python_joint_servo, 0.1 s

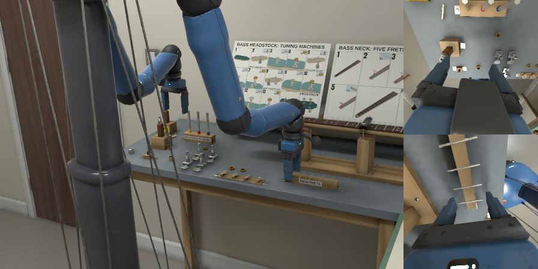R joints 2 13 74 0 -87 -102, 510 -228 37, -1 0 -100, -98 -18 1, 68. L joints 14 19 90 0 -109 -14, 531 327 178, 0 0 -100, 0 -100 0, 94. Torso joints 838. Base. Camera -866 -1021 734, 71 62 -33, 64 -77 -6
right.servo_j([0.027, 0.222, 1.288, -0.002, -1.515, -1.775])
right.gripper.move(0.068)
left.servo_j([0.243, 0.331, 1.579, 0.000, -1.910, -0.243])
left.gripper.move(0.094)
torso.move(0.838)
base.move(0.000, 0.000, 0.000)

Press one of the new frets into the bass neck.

right.servo_j([0.027, 0.221, 1.289, -0.002, -1.513, -1.774])
